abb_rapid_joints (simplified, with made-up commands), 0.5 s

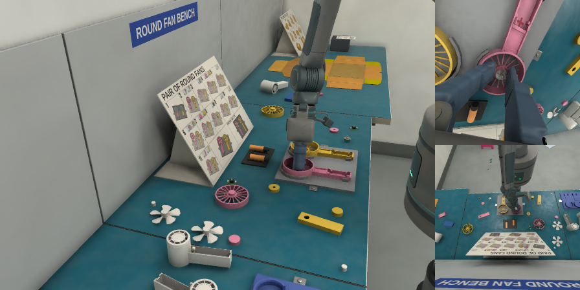R joints 3 50 120 50 21 -64, 457 48 31, -6 28 -96, -21 93 29, 24. Torso joints 256. Base. Camera 203 977 594, 43 -77 -46, -88 -48 -3
MoveAbsJ [2.8,49.9,120.1,49.5,21.3,-63.7], v10, fine, tool0;
g_MoveTo 24.2;
Set_torso [255.7];
Set_base [0.0,0.0,0.0];

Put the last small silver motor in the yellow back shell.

MoveAbsJ [5.3,45.3,122.3,43.8,23.4,-60.1], v80, fine, tool0;
g_MoveTo 25.1;
Set_base [0.0,0.1,0.0];
